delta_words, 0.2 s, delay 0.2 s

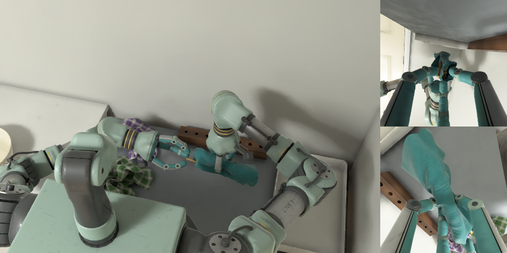R 96 1093 792, -1 100 -1, -96 -1 -27, 10, tips 0 -11 145, 15 10 146, -9 2 144. L -13 1089 813, 95 19 -23, 6 64 77, 26, tips 0 21 147, 18 -11 146, -18 -11 146. Camera 1205, 0 76 65, 100 0 0

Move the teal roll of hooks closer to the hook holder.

R right 0 close 10t500508496i486491492m511497495 L right 18 down 3 near 5t500500500i500500500m500500500
